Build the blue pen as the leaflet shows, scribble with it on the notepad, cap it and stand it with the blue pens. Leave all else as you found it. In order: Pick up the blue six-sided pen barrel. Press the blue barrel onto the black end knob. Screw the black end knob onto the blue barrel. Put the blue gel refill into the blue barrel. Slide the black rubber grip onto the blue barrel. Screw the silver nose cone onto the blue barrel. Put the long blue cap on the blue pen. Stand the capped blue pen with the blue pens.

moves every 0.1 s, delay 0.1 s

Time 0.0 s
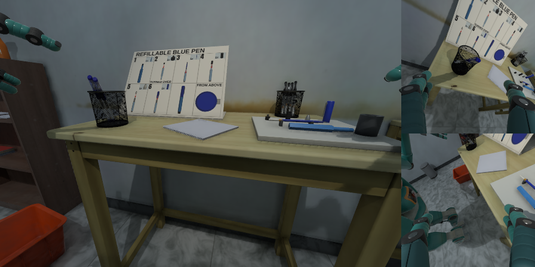C517 R562493282428567518547528584126t500425646i512574647m488574647e640499225 L423490320541552575589458481126t500575645i512426647m488426647e372508227 E508517

hold
E498510
E495531
E491553
E490559
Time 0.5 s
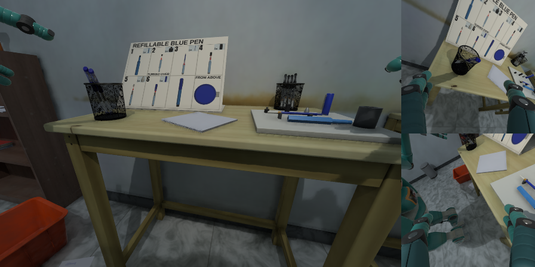C519 R562492282428567517546528584126t500425646i512574647m488574647e640498226 L422489319540552575589458482126t500575645i512426647m488426647e372507226 E507521

E493545
hold
hold
hold
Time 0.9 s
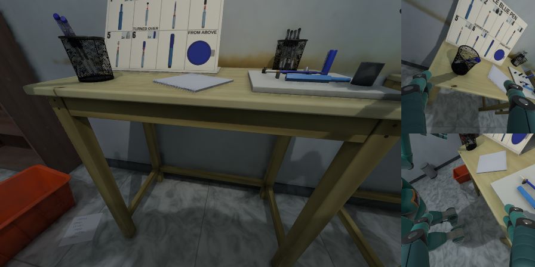C532 R553489284428567515544528586126t500425646i512574647m488574647e633495230 L412486317538552576589458484126t500575645i512426647m488426647e364504222 E506531

hold
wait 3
R500497500e501494498 L500497500
R500492500e503485495 L500492500e500493500
R500486500e504477493 L500486500e500488501
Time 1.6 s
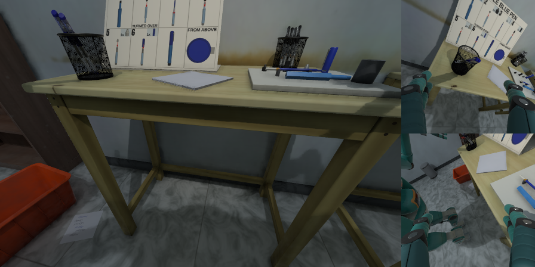C533 R553488284428567515544528586126t500425646i512574647m488574647e633494230 L412485317538552576589458484126t500575645i512426647m488426647e364504222 E506532

R500481500e503473493 L500481500e499483501
R500477500501500500500e503469494 L500476500501500500500e499479501
R500473500e503467496 L500473499e497476503
R500474500e503469498 L500474499e497477504
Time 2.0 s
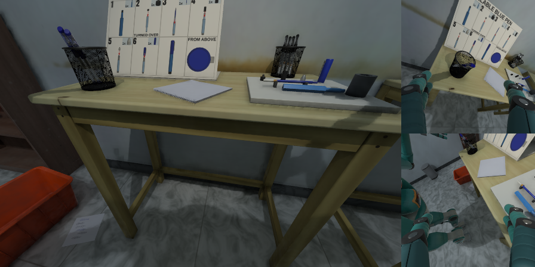C531 R560484284427567515543527586126t500425646i512574647m488574647e642486228 L419481317538552577589458485126t500575645i512426647m488426647e371501222 E506532

R500478500e501474498 L500478500e499480503
R500480500e500477497 L500480500e500481501
R500478500e500475496 L500478500e500479500
R500477500e500473496 L500477500e500478500
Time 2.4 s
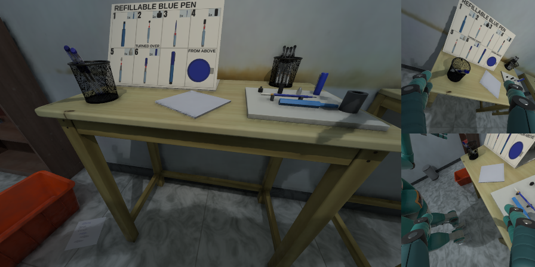C532 R557483284428567516543527586126t500425646i512574647m488574647e640483226 L417480317538552577589458484126t500575645i512426647m488426647e368500224 E506532

R500476500e501471496 L500476500e499477500
R500478500501500500500e500473495 L500478500501500500500e500478498
R500479499e500474495 L500478500e500479498
R500479499e500474495 L500478499e500479499
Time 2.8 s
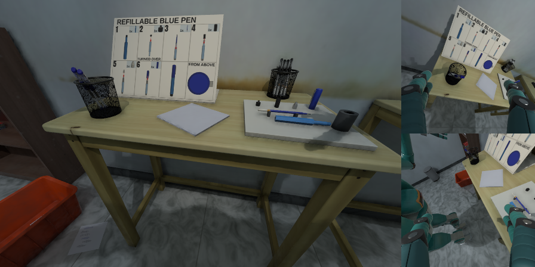C531 R557481282428567516544526586126t500425646i512574647m488574647e640479222 L417478316539551577589458483126t500575645i512426647m488426647e368499223 E506532

R500478500e500473496 L500478499e500478499
R500478500e499473496 L500479500e500477498
R501478500e499472494 L500479500e500477497
R501478500e499470493 L500478499e500475497
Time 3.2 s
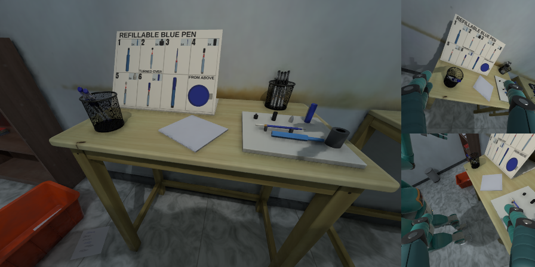C532 R556481282428567517545526585126t500425646i512574647m488574647e638478220 L416478318540551577589458482126t500575645i512426647m488426647e366499225 E506532

R500480500e499471493 L499479499e499475496
R500483500e498474494 L500483500e499477496
R500489500499500499500e497480494 L500490501499500500500e500481495
R500496501e497487496 L500497502498500500500e500485495
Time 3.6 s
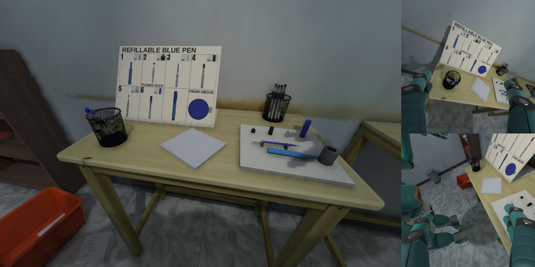C532 R556486281427567517544526586126t500425646i512574647m488574647e638479217 L416483315539551577589458483126t500575645i512426647m488426647e366503221 E506532

R500501502499501500500e498494498 L500502501e499492496
hold
L500499500
hold
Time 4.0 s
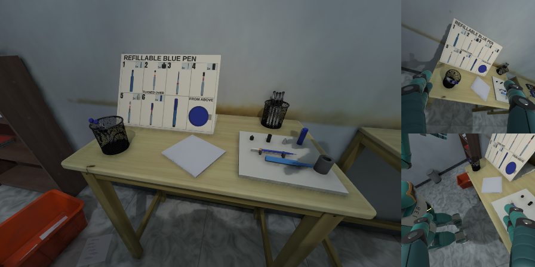C532 R555494279427567515544528585126t500425646i512574647m488574647e636484214 L414492313539553576589457484126t500575645i512426647m488426647e365507216 E506532

R500498499
B501499500
B505495498
B512489494
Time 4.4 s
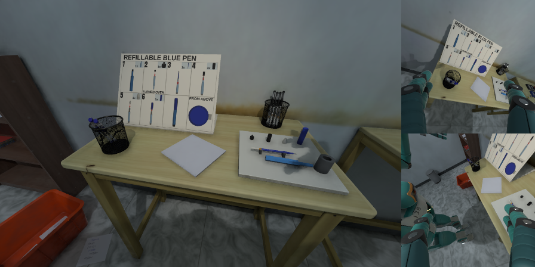C532 R555493279428567516544528585126t500425646i512574647m488574647e636483213 L414491313539552576589458484126t500575645i512426647m488426647e365506216 E506532

B521482490
B528476487
B533471485
B536467484
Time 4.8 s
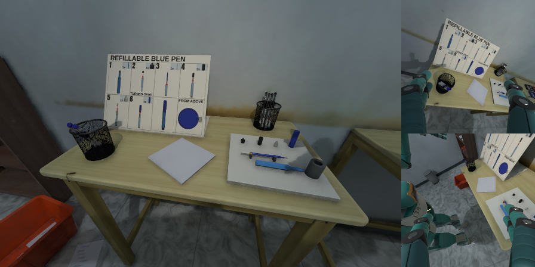C532 R560498285428567516545527585126t500425646i512574647m488574647e641488220 L419495320539552576589457484126t500575645i512426647m488426647e370511223 E506532

B537466483
B538466483
B536467483
B533470485
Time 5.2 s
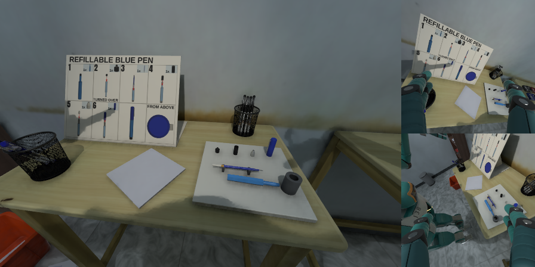C532 R558494282428567517545527585126t500425646i512574647m488574647e639484215 L418491317539552576589458483126t500575645i512426647m488426647e368507221 E506532

B528474487
B523480489
B515487493
L498500498500500500500 B507494497
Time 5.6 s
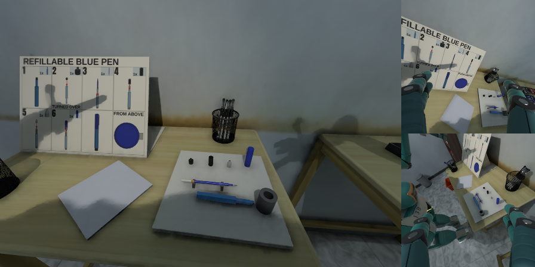C532 R557494283427567515544528586126t500425646i512574647m488574647e638484217 L416491316538552576589458484126t500575645i512426647m488426647e367507219 E506532

hold
L498499498
hold
hold
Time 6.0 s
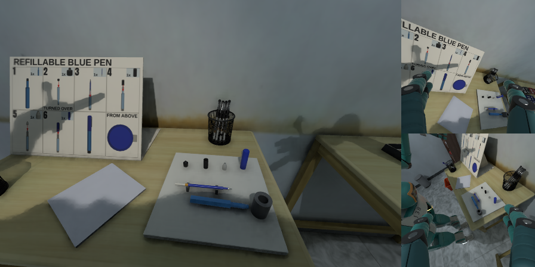C531 R555492280428567517545527585126t500425646i512574647m488574647e636482214 L415489315539552576589458483126t500575645i512426647m488426647e365505220 E506532

hold
hold
hold
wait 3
R500500500 L500500500
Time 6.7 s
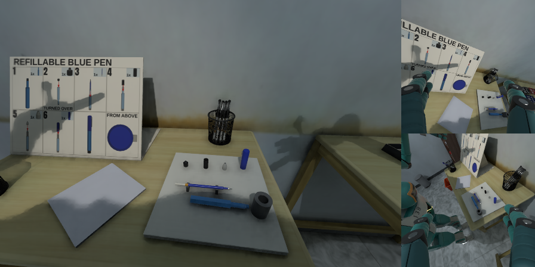C531 R556492280428567517545527585126t500425646i512574647m488574647e636482214 L415489316539552576589458483126t500575645i512426647m488426647e365505220 E506532

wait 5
R497504501505494497500t500506500i500494500m500494500
R493508502512488493500t500512500i500488500m500488500
R490512504518481490500t500511500i500489500m500489500
R488514505521476487500t500510499i500490499m500490499
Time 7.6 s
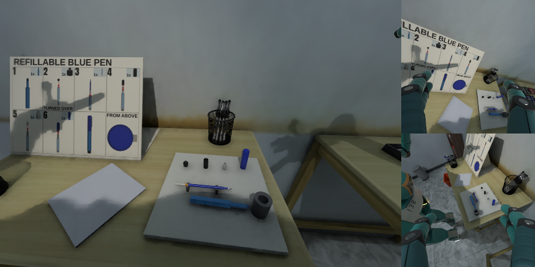C531 R554495281430570516536514592114t500434646i512565647m488565647e635483216 L415489316539552576589458483126t500575645i512426647m488426647e365505220 E506532

R487515505522474486500t500507500i500489500m500489500
R487516505522473486500t500506500i500489500m500489500
R487516505520472487500t500505500i500488500m500488500
R487516505519471487500t500506500i500489498m500489498
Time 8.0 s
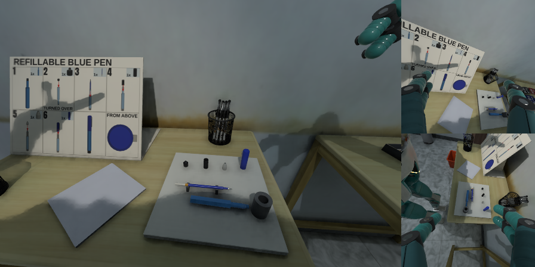C531 R548502283440578514496479598093t500443646i512552647m488552647e632487226 L415489316539553576589458483126t500575645i512426647m488426647e365505220 E506532

R487516505519470487500t500507499i500489493m500489493
R487517505518469487500t500508500i500488488m500488488
R487518505517469488500t500509498i500488486m500488486
R487518505516469488500t500509495i500489490m500489490
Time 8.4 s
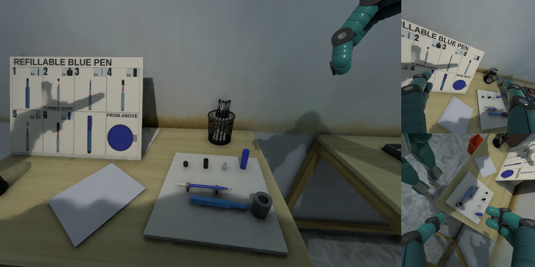C531 R543509285450586511449460576069t500451645i512536638m488536638e627490237 L415489316539553576589458483126t500575645i512426647m488426647e365505220 E506532

R487519505515468488500t500509492i500489495m500489495
R487520505514468488500t500510488i500490498m500490498
R487521505513467488500t500512488i500494499m500494499
R487522505512466488500t500510492i500495500m500495500
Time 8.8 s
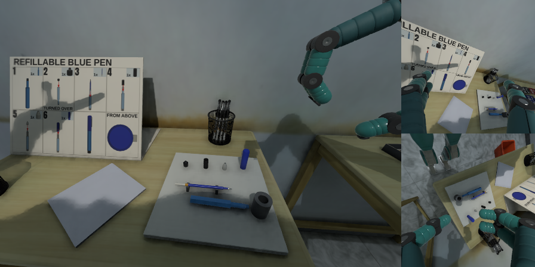C531 R537518288461592509415460533043t500464635i512524631m488524631e621492246 L415489316539553576589458483126t500575645i512426647m488426647e365505220 E506532

R487523505511466489500t500507496i500496500m500496500
R487524505510466490500t500506499
R487524505508465490500t500505500
R487525505507464489500i500500499m500500499
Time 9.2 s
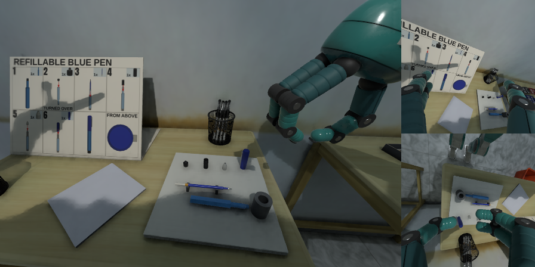C531 R532528290472596506406474480029t500474629i512520630m488520630e613494254 L415489316539553576589458483126t500575645i512426647m488426647e365505220 E506532

R487526506507464490500t500505499i500498499m500498499
R486526505506464490500t500503500i500499500m500499500
R486526505504464490500t500503499i500498500m500498500
R487526505503465491500t500506498i500495499m500495499
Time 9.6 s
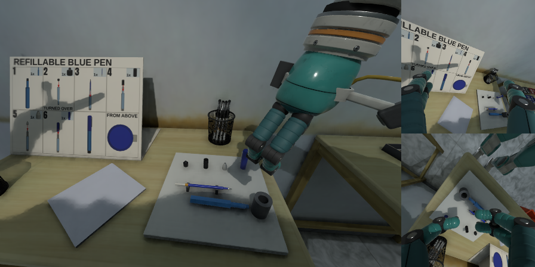C531 R526539292485599503427491432023t500478629i512518630m488518630e605495262 L415489316539553576589458483126t500575645i512426647m488426647e365505220 E506532

R487527505502464491500t500501500i500499500m500499500
R487526505501464492500t500500501i500502501m500502501
R489521505501470493500
R492516503500478495500
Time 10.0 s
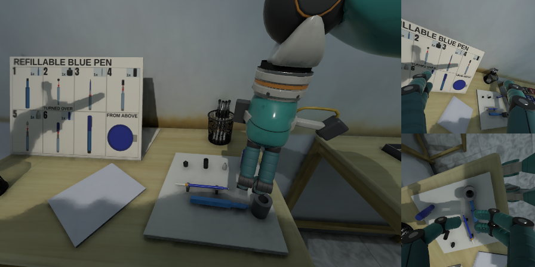C531 R521551294497600500471499404020t500480629i512517630m488517630e595496268 L415489316539553576589458483126t500575645i512426647m488426647e365505220 E506532

R496509501500488497500
hold
hold
R500507496
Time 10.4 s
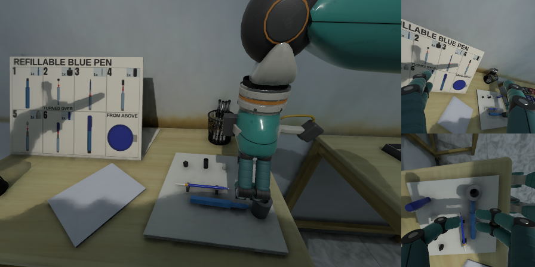C531 R520554295500600500486500401022t500480629i512519631m488519631e591496271 L415489316539552576589458483126t500575645i512426647m488426647e365505220 E506532

R500515491
R500519491
R500519495
R500520498
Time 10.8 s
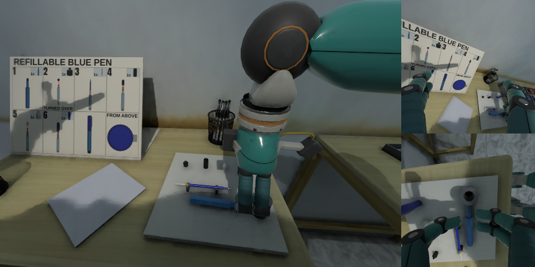C531 R520560292500600500485500401022t500480629i512519631m488519631e591499269 L415489316539552576589458483126t500575645i512426647m488426647e365505220 E506532

R500520499
R500518500
R500516500
R500512500
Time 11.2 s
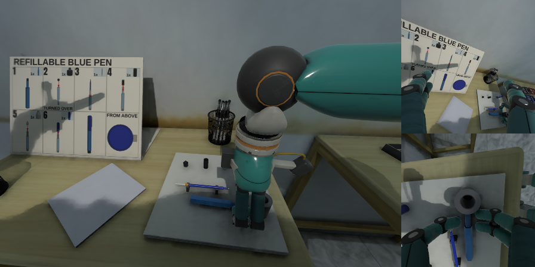C531 R520568291500600500485500401022t500480629i512519631m488519631e590503267 L415489316539552576589458483126t500575645i512426647m488426647e365505220 E506532

R500507500
R500503500
hold
Rt500505500i500496500m500496500
Ri500495500m500495500
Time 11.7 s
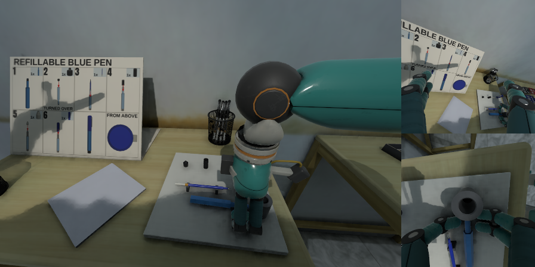C531 R520571291500600500485500401022t500480629i512519631m488519630e590504267 L415489316539552576589458483126t500575645i512426647m488426647e365505220 E506532

Rt500505500
Rt500503500i500495500m500495500
Rt500503500i500495500m500495500
Ri500495500m500495500
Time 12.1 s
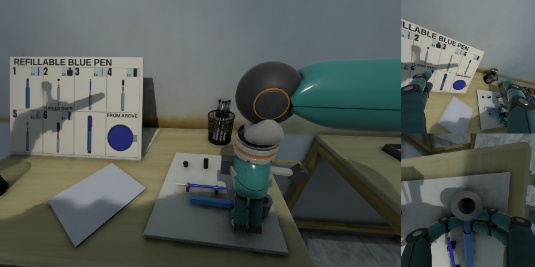C531 R520571291500600500485500401012t500485629i512514630m488514630e590505267 L415489316539552576589458483126t500575645i512426647m488426647e365505220 E506532

Rt500503500i500495500m500495500
Rt500499500i500495500m500495500
Ri500500499m500499500
Rt500502498i500499499m500499499
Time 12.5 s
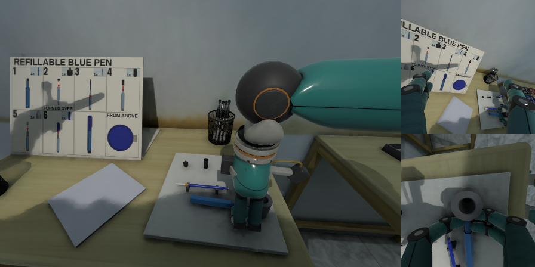C531 R520571291500600500485500401006t500487630i512510631m488510631e590504267 L415489316539552576589458483126t500575645i512426647m488426647e365505220 E506532

Rt500505497i500499498m500498498
Ri500498499
Rt500504498i500497499m500497499
R500498500
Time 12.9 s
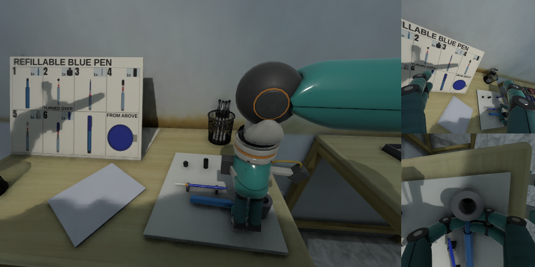C531 R520571291500600500485500401005t500487628i512510630m488510630e590505267 L415489316539552576589458483126t500575645i512426647m488426647e365505220 E506532

R500494500
R500492500
R500491500t500504499
R500489500
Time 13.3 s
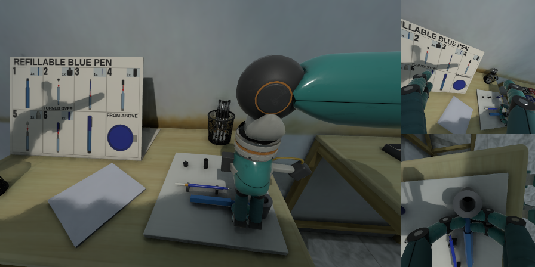C531 R520569291500600500485500401005t500488629i512509630m488510630e590504267 L415489316539552576589458483126t500575645i512426647m488426647e365505220 E506532

R500486500
R500485500i500496499m500496498
R500485500
hold
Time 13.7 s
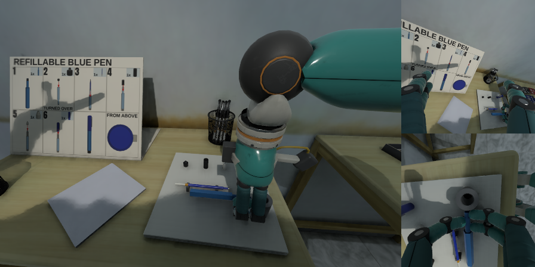C531 R520563291500600500485500401004t500488629i512509630m488510631e591501268 L415489316539552576589458483126t500575645i512426647m488426647e365505220 E506532

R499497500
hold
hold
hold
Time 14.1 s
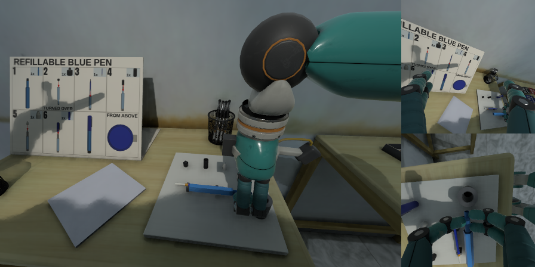C531 R520561291500600500485500401004t500488629i512509631m488509630e591500269 L415489316539552576589458483126t500575645i512426647m488426647e365505220 E506532

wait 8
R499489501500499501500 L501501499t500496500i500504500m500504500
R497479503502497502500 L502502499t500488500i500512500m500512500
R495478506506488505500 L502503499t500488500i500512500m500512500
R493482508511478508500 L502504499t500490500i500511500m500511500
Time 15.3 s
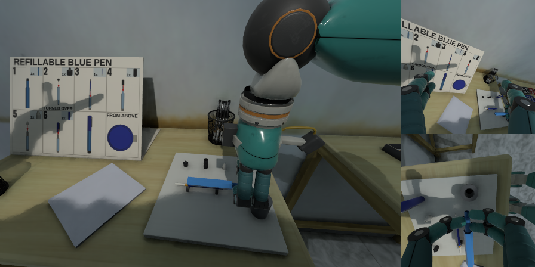C531 R519555292498600502489502401004t500488629i512509631m488509630e591498269 L416490316539552576589458483116t500567646i512434647m488434647e365505220 E506532

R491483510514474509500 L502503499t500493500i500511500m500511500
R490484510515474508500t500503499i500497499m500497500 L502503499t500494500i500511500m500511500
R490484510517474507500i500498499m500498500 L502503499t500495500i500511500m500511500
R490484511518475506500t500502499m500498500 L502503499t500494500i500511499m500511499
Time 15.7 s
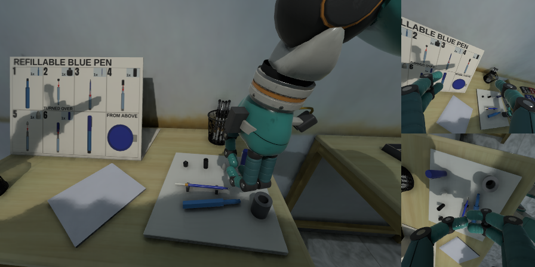C531 R514548297482596520525524406000t500492628i512505629m488506629e597494268 L417491315539552576589458483093t500558646i512447647m488447647e365506219 E506532

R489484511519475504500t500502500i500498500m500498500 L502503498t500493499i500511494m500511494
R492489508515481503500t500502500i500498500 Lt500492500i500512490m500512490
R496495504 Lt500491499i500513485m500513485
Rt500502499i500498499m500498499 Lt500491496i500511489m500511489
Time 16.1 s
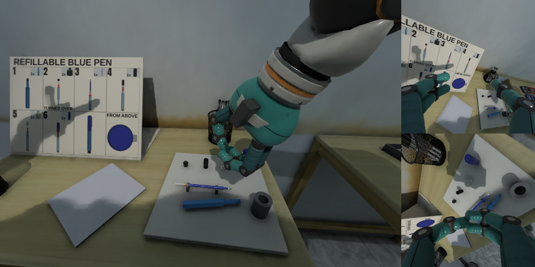C531 R510542301468589534550546427000t500493628i512504629m488504629e602491266 L417492315539552576589458483070t500550646i512462640m488462640e366507218 E506532

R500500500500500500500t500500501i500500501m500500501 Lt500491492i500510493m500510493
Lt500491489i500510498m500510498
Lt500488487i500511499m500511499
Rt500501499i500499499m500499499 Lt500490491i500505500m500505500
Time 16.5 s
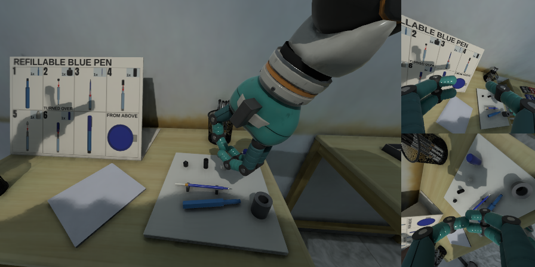C531 R510542301468588534550546427000t500493629i512504630m488504630e602491266 L417492315539552576589458483045t500537636i512475631m488475631e366507218 E506532

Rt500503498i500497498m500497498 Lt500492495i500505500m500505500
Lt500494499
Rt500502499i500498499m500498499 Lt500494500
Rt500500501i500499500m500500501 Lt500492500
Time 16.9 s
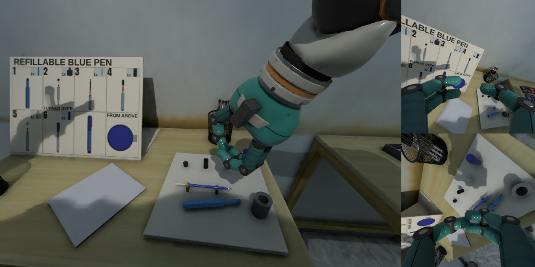C531 R510542301468588534550546427000t500494628i512503630m488503629e602491266 L417492315539552576589458483028t500527629i512481631m488481631e366507218 E506532

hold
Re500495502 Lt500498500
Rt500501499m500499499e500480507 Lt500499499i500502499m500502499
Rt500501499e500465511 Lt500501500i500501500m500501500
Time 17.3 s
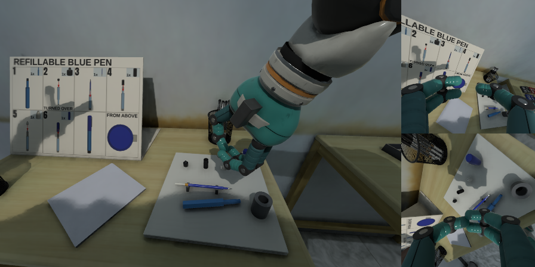C531 R510542301468589534550546427000t500493629i512503630m488504631e602490266 L417492315539552576589458483022t500521629i512482630m488482630e365507218 E506532

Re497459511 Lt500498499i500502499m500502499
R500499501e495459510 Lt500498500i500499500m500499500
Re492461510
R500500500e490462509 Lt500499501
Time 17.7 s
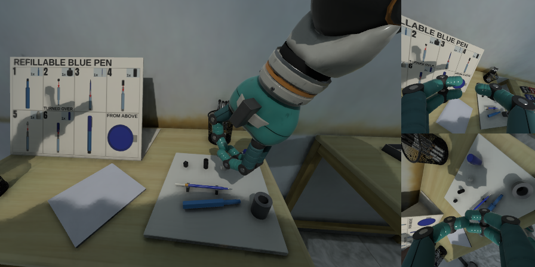C531 R510543301468589534550546427000t500494629i512503630m488504630e601474270 L417492315539552576589458483019t500519629i512483630m488483630e365507218 E506532

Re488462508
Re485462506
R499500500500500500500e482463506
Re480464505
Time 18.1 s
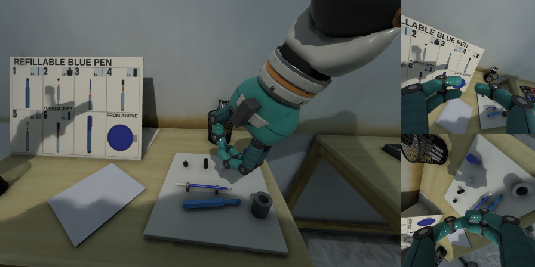C531 R510542301468589534550546427000t500494629i512503630m488504630e596458274 L417492315539552576589458483019t500519630i512482630m488482630e365507218 E506532

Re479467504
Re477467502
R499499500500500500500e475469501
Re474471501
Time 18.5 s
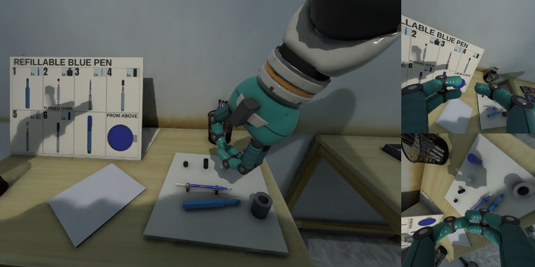C531 R510543301468589534550546427000t500494629i512503630m488504630e587443276 L417492315539552576589458483019t500519630i512482630m488482630e366507218 E506532

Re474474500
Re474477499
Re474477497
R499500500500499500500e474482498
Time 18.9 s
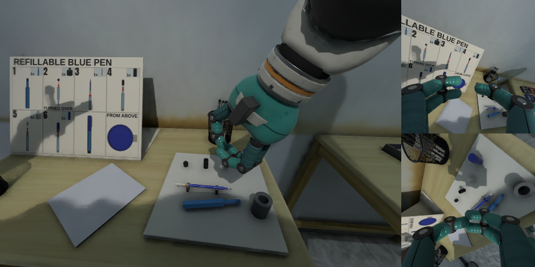C531 R510542301468589534550546426000t500494629i512503630m488504630e576432276 L417492315539552576589458483019t500519630i512482630m488482630e366507218 E506532

R496502499500495497500t500497500i500503500m500503500e471485498
R493507497500490493500t500489502i500511501m500511501e464488499
R488509496500484489500t500483502i500516500m500515500e448486496
R485514492498479486500t500482500i500519500m500519500e434489493
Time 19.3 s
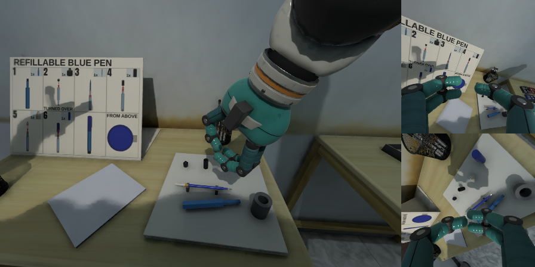C531 R508544300471591531560542432004t500488630i512509631m488509630e563426275 L417492315539552576589458483019t500519630i512482630m488482630e365507218 E506532

R483514492497477485500t500488500i500514500m500514500
R484515493497477485500i500509500
R487512494498481489500t500498500
R491508496498486493500
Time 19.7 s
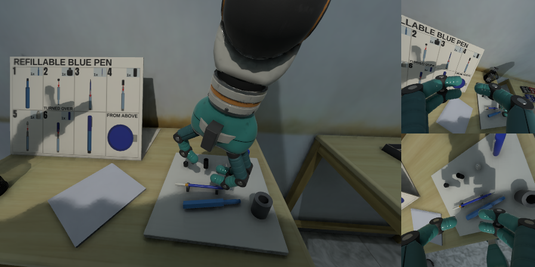C531 R502551297483597519586524456035t500473630i512525631m488525630e533423270 L417492315539552576589458483019t500519630i512482630m488482630e366507218 E506532

R494506497498490495500m500501500
R494505497498491496500e485505495
R494505497498491496500e491505498
R493508497497489494500e490508499
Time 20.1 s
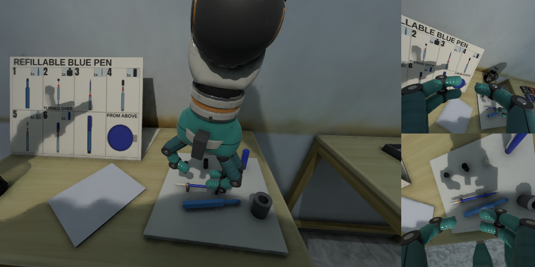C531 R500553296487598513594517469036t500473630i512526630m488526630e521425266 L417492315539552576589458483019t500519630i512482630m488482630e365507218 E506532

R490512495495482492500e483515498
R488513494494478491500e481517497
R488513495494479492500e484518498
R491514496496484494500e489518501
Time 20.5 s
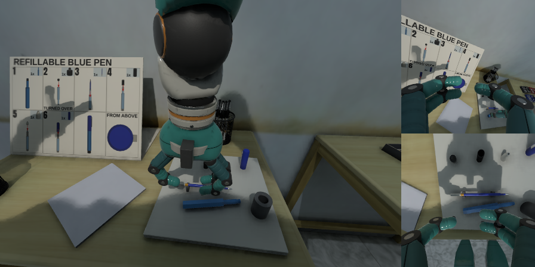C531 R496558293496600503600504495036t500473630i512526630m488526630e515430266 L417492315539552576589458483019t500519630i512482630m488482630e365507218 E506532

R494515497498491497500
R497515498
R499511500
R499507500e502506504
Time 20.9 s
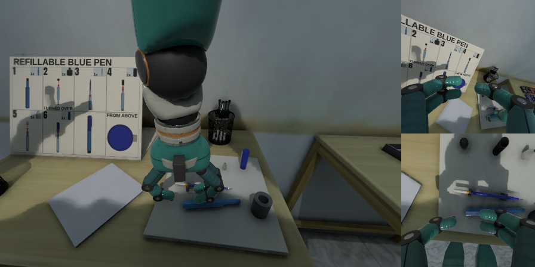C531 R494564292500600500600500506036t500473630i512526630m488526630e512437266 L417492315539552576589458483019t500519630i512482630m488482630e365507218 E506532

hold
R500501500
hold
hold
R501501500
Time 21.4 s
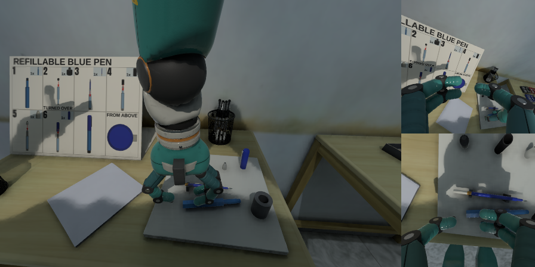C531 R493565292500600500600500506036t500473630i512526630m488526630e512438267 L417492315539552576589458483019t500519630i512482630m488482630e365507218 E506532

R502502500
R503504501
R504504501e505503504
R504504501e506503505
